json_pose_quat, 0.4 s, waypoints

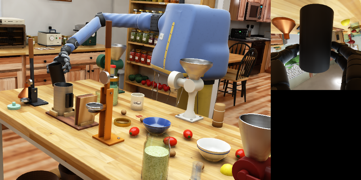R 827 -213 157, 42 83 -37, -84 51 20, 82, tips 0 -55 176, 15 50 178, -15 50 178. Base. Camera 1270 1816 591, -44 -86 -25, -90 43 8
{"arm": {"position": [0.827, -0.213, 0.157], "rotation": [0.445, -0.357, 0.745, 0.345], "gripper": 0.082, "thumb": [0.000, -0.055, 0.176], "index": [0.015, 0.050, 0.178], "middle": [-0.015, 0.050, 0.178]}, "base": [0.000, 0.000, 0.000]}

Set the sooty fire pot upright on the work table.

{"arm": {"position": [0.815, -0.202, 0.141], "rotation": [0.519, -0.407, 0.682, 0.316], "gripper": 0.068, "thumb": [0.000, -0.034, 0.175], "index": [0.015, 0.033, 0.176], "middle": [-0.015, 0.032, 0.176]}}
